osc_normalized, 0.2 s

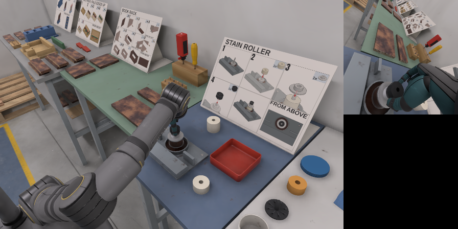R 490 -37 94, 0 -1 -100, 59 80 -1, 25, tips 13 12 104, 13 62 105, 5 38 53. Base. Camera 119 -555 630, 46 65 -60, 77 -63 -9

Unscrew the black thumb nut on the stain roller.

[0.000, -0.002, 0.001, 0.000, 0.000, -0.624, 0.39, -0.001, 0.006, 0.000, 0.000, 0.011, 0.000, 0.000, 0.000, 0.024, 0.000, 0.000, 0.000]
